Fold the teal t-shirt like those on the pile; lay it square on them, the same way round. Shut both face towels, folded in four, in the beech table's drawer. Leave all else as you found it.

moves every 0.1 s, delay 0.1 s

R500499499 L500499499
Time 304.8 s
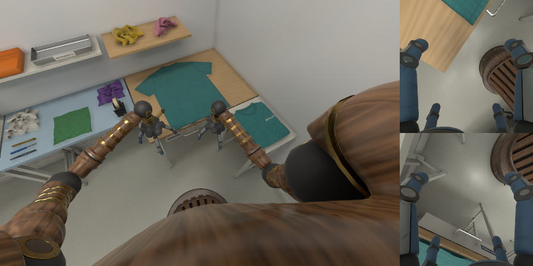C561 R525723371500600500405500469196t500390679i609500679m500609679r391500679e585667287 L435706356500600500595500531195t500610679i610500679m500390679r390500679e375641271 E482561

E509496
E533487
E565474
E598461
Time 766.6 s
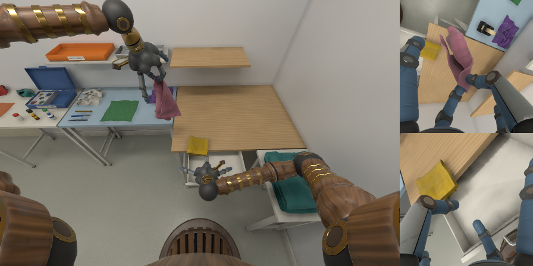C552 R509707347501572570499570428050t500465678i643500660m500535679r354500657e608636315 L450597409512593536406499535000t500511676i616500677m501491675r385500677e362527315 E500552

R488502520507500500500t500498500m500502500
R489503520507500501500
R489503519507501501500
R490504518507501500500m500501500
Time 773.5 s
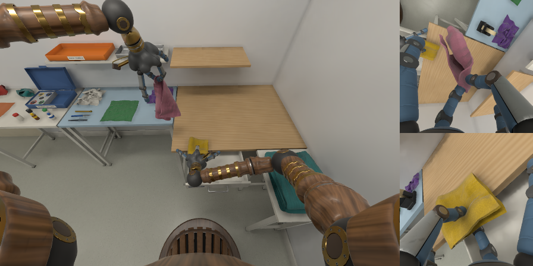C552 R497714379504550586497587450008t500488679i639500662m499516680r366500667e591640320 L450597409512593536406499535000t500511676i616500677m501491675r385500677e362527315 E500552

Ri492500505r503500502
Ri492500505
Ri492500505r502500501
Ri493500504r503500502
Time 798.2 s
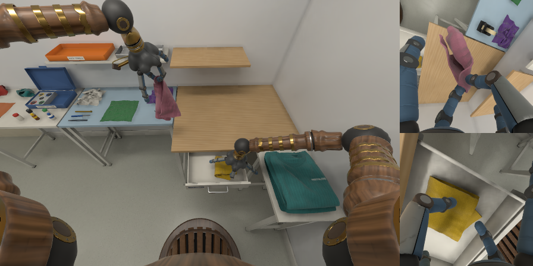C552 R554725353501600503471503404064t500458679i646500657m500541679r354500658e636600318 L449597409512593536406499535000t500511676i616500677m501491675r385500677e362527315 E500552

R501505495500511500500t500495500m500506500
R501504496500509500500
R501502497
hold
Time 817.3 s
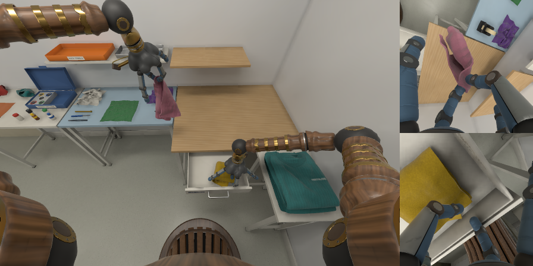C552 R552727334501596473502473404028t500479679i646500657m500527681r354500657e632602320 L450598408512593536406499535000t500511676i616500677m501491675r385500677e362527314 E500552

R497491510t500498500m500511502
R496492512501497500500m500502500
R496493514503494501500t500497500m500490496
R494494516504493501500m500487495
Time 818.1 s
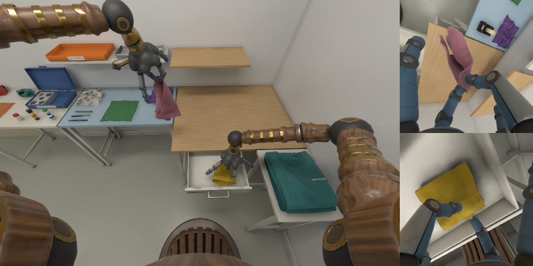C552 R547722347503598479517479404034t500474679i646500657m500527679r354500657e628598326 L450598409512593536406499535000t500511676i616500677m501491675r385500677e362527315 E500552

R487497516504492501500m500502500
R486497515504492501500t500497500m500503500e484496513
R486497515504493500500m500503500
R486498514504493500500t500497500m500503500
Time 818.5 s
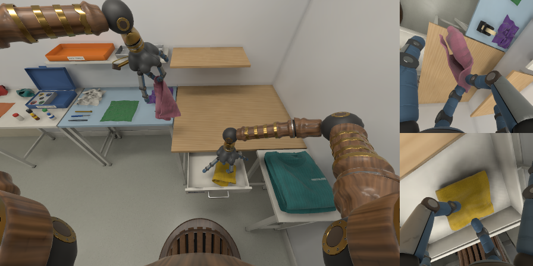C552 R542721354504599485530485406039t500470679i646500657m500529679r354500657e622596331 L450598408512593536406499535000t500511676i616500677m501491675r385500677e362527314 E500552

R486498513503494501500m500503500
R487499511503494501500t500498500
R489499510503495501500
R493499505
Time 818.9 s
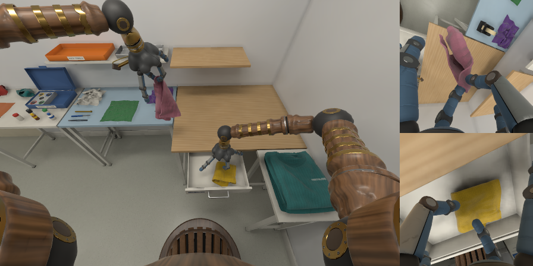C552 R536720360504599490539489408045t500468679i646500657m500532679r354500657e616596335 L450598408512593536406499535000t500511676i616500677m501491675r385500677e362527314 E500552

R498499501
hold
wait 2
R500502500
R500504501
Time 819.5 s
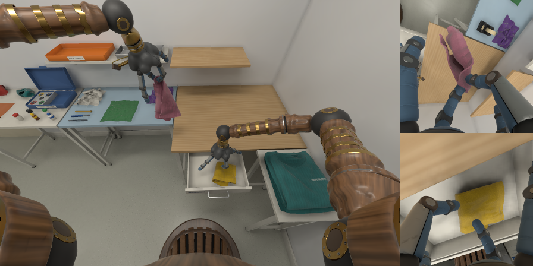C552 R534720362504599491540490409045t500467679i646500657m500532679r354500657e615596335 L450598408512593536406499535000t500511676i616500677m501491675r385500677e362527314 E500552

R499504501
R499504501
R499505500
R499505500
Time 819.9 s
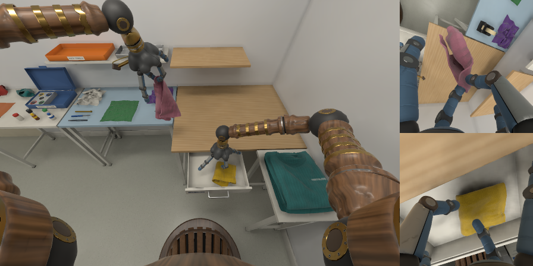C552 R534722362504599491539490409045t500467679i646500657m500532679r354500657e614597336 L450598408512593536406499535000t500511676i616500677m501491675r385500677e362527314 E500552

R499504501
R500504501
R500505501501500501500t500501500m500499500
R500505500t500503499i499500501m500496499r501500501
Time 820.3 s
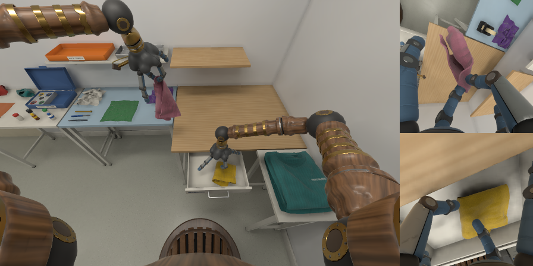C552 R533725363504599491540490409045t500467679i646500657m500532679r354500657e613599336 L450598408512593536406499535000t500511676i616500677m501491675r385500677e362527314 E500552

R500504500t500501500i499500500m500499500r501500500
R499505500
R499505500i501500499r499500499
R500499499i505500496r495500496
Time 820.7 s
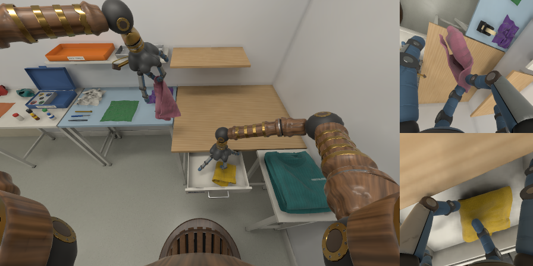C552 R533727364503600491540491409042t500469679i643500660m500530678r357500660e612601335 L450598408512593536406499535000t500511676i616500677m501491675r385500677e362527314 E500552

Ri505500496r495500496
R501499500
hold
hold
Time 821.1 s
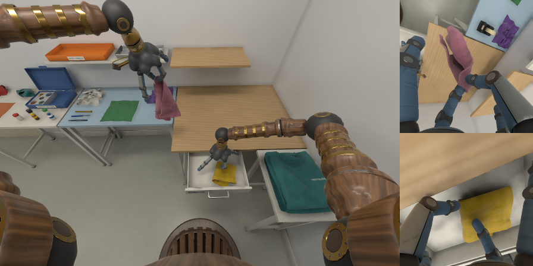C552 R533727364503600492540491409043t500469679i646500658m500531678r354500658e612601335 L450598409512593536406499535000t500511676i616500677m501491675r385500677e362527314 E500552

hold
hold
hold
R501500498501500500500
R502501496503500501500
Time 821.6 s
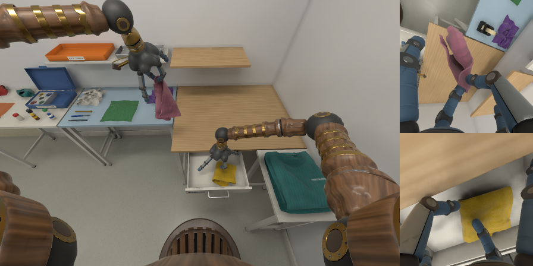C552 R533727364503600492540491409043t500469679i645500659m500531678r355500659e612601335 L450598408512593536406499535000t500511676i616500677m501491675r385500677e362527314 E500552

R503502495504500502500
R502502495505499502500
R501503496
R500505497
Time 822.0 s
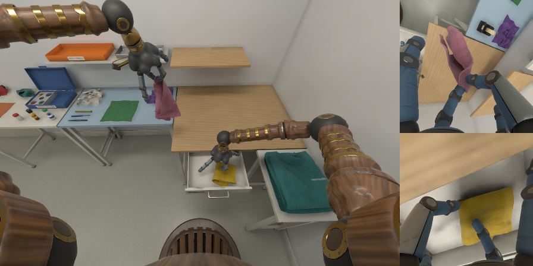C552 R534728362501600498541498409043t500469679i645500659m500531678r355500659e615601333 L450598408512593536406499535000t500511676i616500677m501491675r385500677e362527314 E500552

R501506499
R501505500
R500504499
R500505499
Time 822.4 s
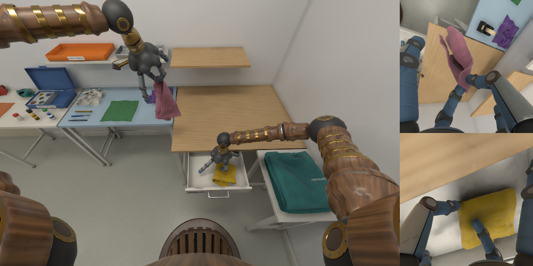C552 R534731362501600498541498409043t500469679i645500659m500531678r355500659e615603333 L450598408512593536406499535000t500511676i616500677m501491675r385500677e362527314 E500552

R501505499
R501505499
R500505499
R500505500
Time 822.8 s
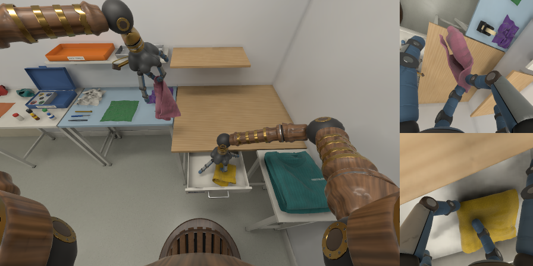C552 R534733362501600498541498409043t500469679i645500659m500531678r355500659e614604332 L450598408512593536406499535000t500511676i616500677m501491675r385500677e362527314 E500552

R500505500
R501504499
R501502499501500500500m500501501
hold
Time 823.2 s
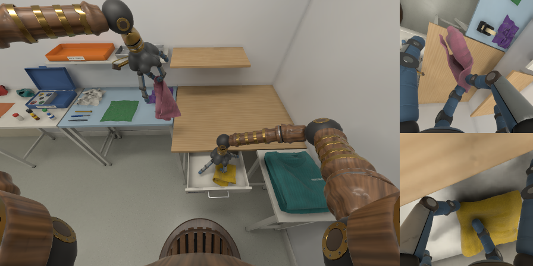C552 R534735362501600498541497409042t500469679i645500659m500530678r355500659e614606332 L450598408512593536406499535000t500511676i616500677m501491675r385500677e362527315 E500552

hold
Rm500502501
R500501500499501500500
R500502500497501499500
R501502499496500498500m499502502
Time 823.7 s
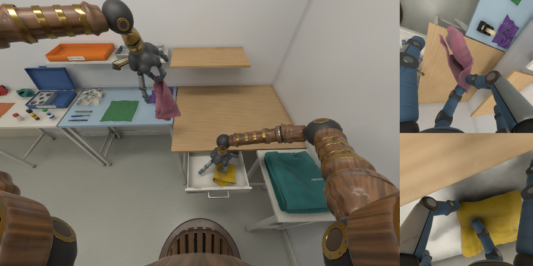C552 R534735362501600497540497408042t500469679i645500659m500531678r355500659e613606333 L450598409512593536406499535000t500511676i616500677m501491675r385500677e362527315 E500552

R500502499496500498500m499503502
R500502499496500499500
R500502499497500499500
hold
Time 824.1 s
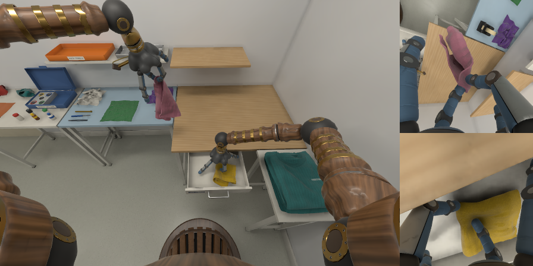C552 R534735362504599491540490409042t500469679i645500659m500530678r355500659e610606334 L450598409512593536406499535000t500511676i616500677m501491675r385500677e362527315 E500552

Rm500505502
R501501498500500500500t500499500
hold
Rm500505502
Rm500506502
Rt500501500m500502501
Rt500503499i500500499m500495498r500500499
Rt500508497i497500502m500487495r503500503
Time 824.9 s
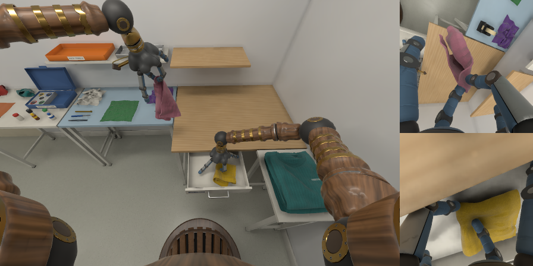C552 R534736362505599489540488409042t500469678i645500659m500530678r355500659e609606334 L450598409512593536406499535000t500511676i616500677m501491675r385500677e362527315 E500552

Rt500512494i493500506m500481491r507500506
Rt500512494i493500505m500481491r508500506
R500500499t500512494i494500504m500483491r508500506
R500500498t500507497i495500504m500490495r507500505
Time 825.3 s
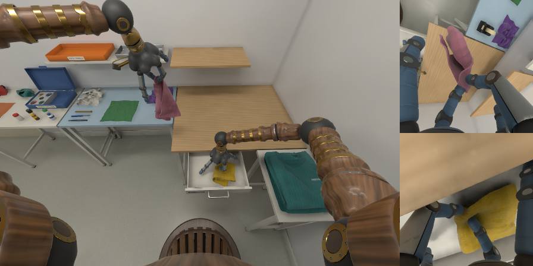C552 R534736362505599489540488409017t500479674i636500666m500516672r362500664e609607334 L450598409512593536406499535000t500511676i616500677m501491675r385500677e362527315 E500552

Rt500504499i492500505m500495498r508500505
Rt500501501i492500505m501499501r508500505
R501500499t500499501i494500504m501502502r507500504
R501501499t500498502i494500503m501504503r507500504
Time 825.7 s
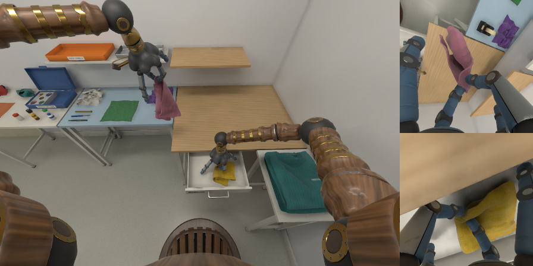C552 R534736362505599489540488409011t500482674i628500671m499512671r371500671e609607334 L450598408512593536406499535000t500511676i616500677m501491675r385500677e362527314 E500552

Rt500498502m500505504
Rt500497502i499500500m500505504
Rt500497502i507500496m500506504r495500497
R500500498t500497503i524500483m500509505r476500483
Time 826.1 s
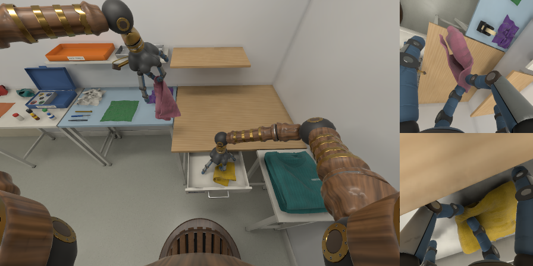C552 R534736362505599489540488409017t500479676i622500674m500515674r378500674e610607334 L450598408512593536406499535000t500511676i616500677m501491675r385500677e362527314 E500552

R501500498t500499501i521500485m500505503r478500484
Rt500504498i509500493m500499500r490500492
R501501498t500506497i493500505m500496499r505500503
Rt500506497i492500506m500495498r508500506
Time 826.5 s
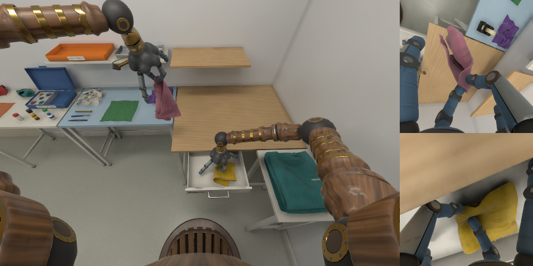C552 R534736362505599489540488409020t500477678i643500660m500517675r358500661e610607334 L450598408512593536406499535000t500511676i616500677m501491675r385500677e362527314 E500552

Rt500509496i492500506m500490495r508500506
R501500499t500512494i492500505m500485491r508500505
Rt500515491i492500505m500479487r508500505
R501500498t500517490i492500505m500477485r508500505
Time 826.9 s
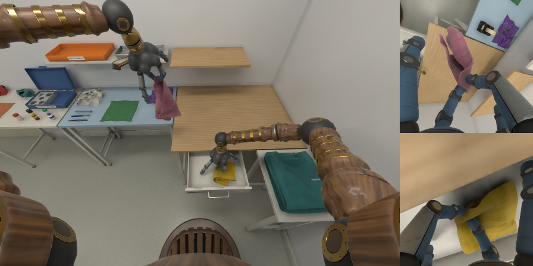C552 R534736361505599489540488409010t500483675i632500668m500513673r368500668e610607334 L450598409512593536406499535000t500511676i616500677m501491675r385500677e362527315 E500552

Rt500518488i492500505m500476483r508500505
Rt500519488i491500505m500476483r508500504
Ri492500504m501476482r509500504
R501501498r507500503
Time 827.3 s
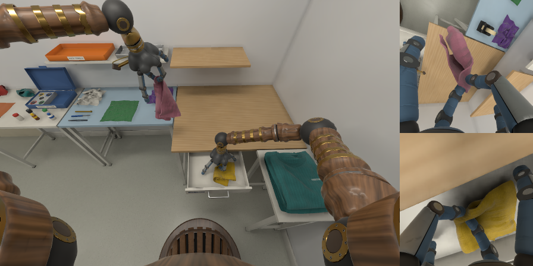C552 R534736361505599489540488409006t500484675i623500674m499510672r377500673e610607334 L450598408512593536406499535000t500511676i616500677m501491675r385500677e362527314 E500552

Ri496500502
Ri497500501
Rr501500501
hold
hold
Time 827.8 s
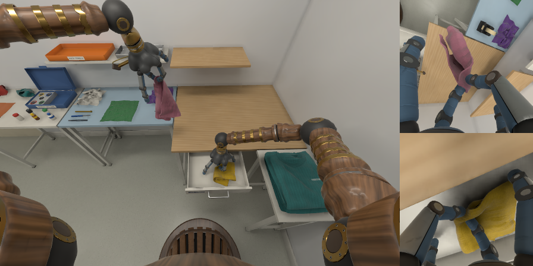C552 R534736361505599489540488409006t500485675i615500677m499510672r384500677e610607334 L450598408512593536406499535000t500511676i616500677m501491675r385500677e362527314 E500552

hold
R501501498
hold
R501500497
hold
R501501498
R501501498
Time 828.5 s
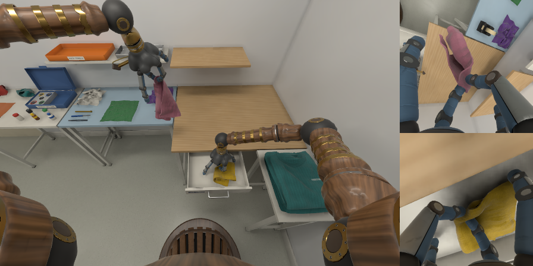C552 R535736360505599489540489409006t500485675i615500677m499510672r384500677e610607334 L450598408512593536406499535000t500511676i616500677m501491675r385500677e362527314 E500552

hold
hold
R501500499
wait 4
R501494498
R502487496
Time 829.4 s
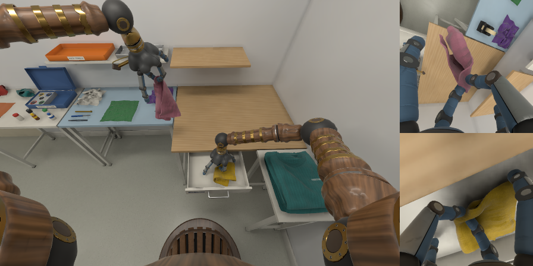C552 R535736360505599489540488409006t500485675i615500677m499510672r384500677e611607334 L450598408512593536406499535000t500511676i616500677m501491675r385500677e362527314 E500552

R503483496
R503482496499500500500m500475482
R502481495
R503481495
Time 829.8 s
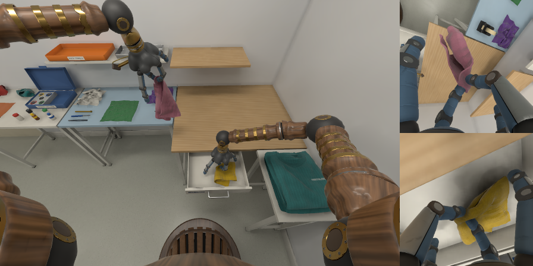C552 R535729359504599489540488409006t500485675i615500677m499510672r384500677e614603334 L450598408512593536406499535000t500511676i616500677m501491675r385500677e362527314 E500552

R505480494501500500500t500519487
R505479493
R506478492502500501500
R507477491502500501500e513484497
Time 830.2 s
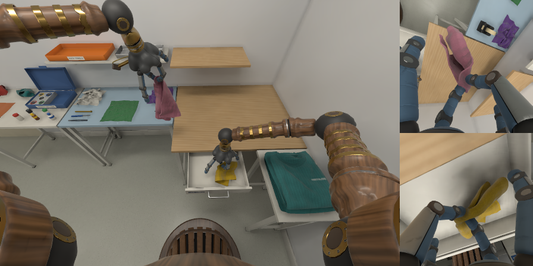C552 R537720356504599491540490409006t500485675i615500677m499510673r384500677e618598333 L450598408512593536406499535000t500511676i616500677m501491675r385500677e362527314 E500552

R506477490502500501500e512484497
R506477491502500501500e513484496
R505477492
R504476494501500501500
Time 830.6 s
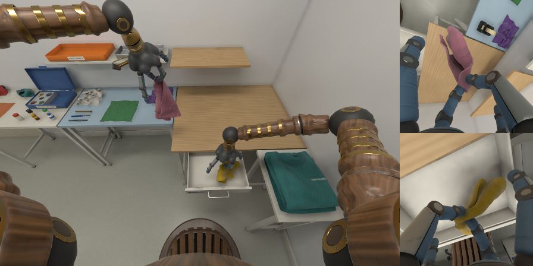C552 R540710353502600494540494408006t500485675i615500677m499510672r384500677e625590331 L450598408512593536406499535000t500511676i616500677m501491675r385500677e362527315 E500552

R504476495
R503477495
R502477495
R502477496
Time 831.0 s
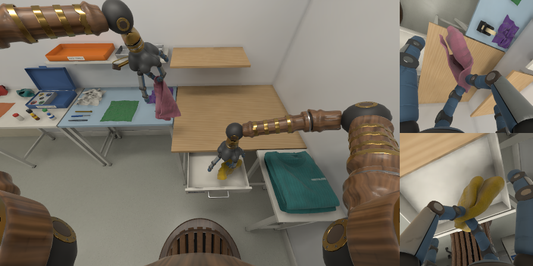C552 R541699351502600495540495408006t500484675i615500677m499510672r384500677e630584329 L450598409512593536406499535000t500511676i616500677m501491675r385500677e362527315 E500552

R502478497
R502480497
R501481498
R501481498
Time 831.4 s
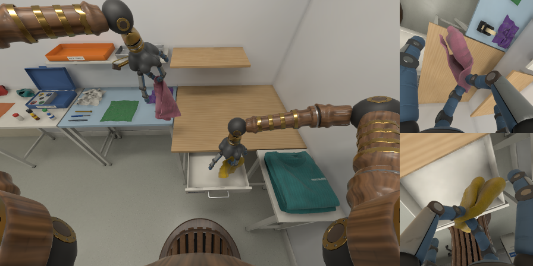C552 R542690350502600495540495408006t500484675i615500677m499510672r384500677e632578328 L450598409512593536406499535000t500511676i616500677m501491675r385500677e362527315 E500552

R501482498
R501485499
R500491499
R500497499
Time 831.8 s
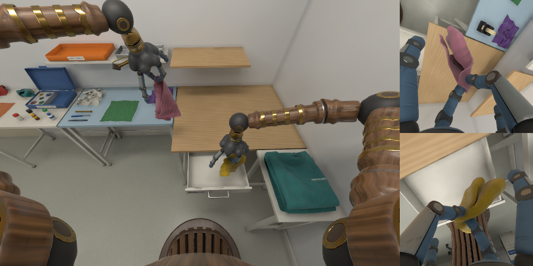C552 R542683350502600495540495408006t500484675i615500677m499510672r384500677e634573327 L450598409512593536406499535000t500511676i616500677m501491675r385500677e362527315 E500552

hold
hold
hold
hold
